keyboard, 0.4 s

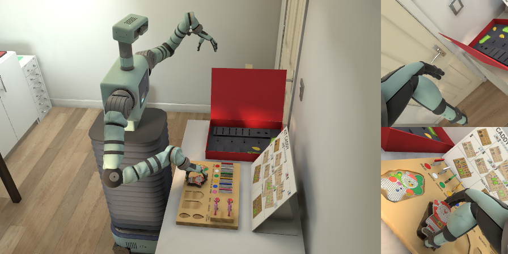R -23 1224 1239, 1 100 1, 100 -1 1, 76, tips 13 -5 104, 18 84 105, 4 83 105. L 62 859 1930, 0 100 0, -99 0 13, 81, tips 13 11 103, 18 -89 104, 4 -89 105. Base. Camera 1266, -2 59 81, 100 4 0

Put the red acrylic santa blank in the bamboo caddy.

R> f5 i1 q1 x15 thumb 0 -4 -1 index 1 3 -1
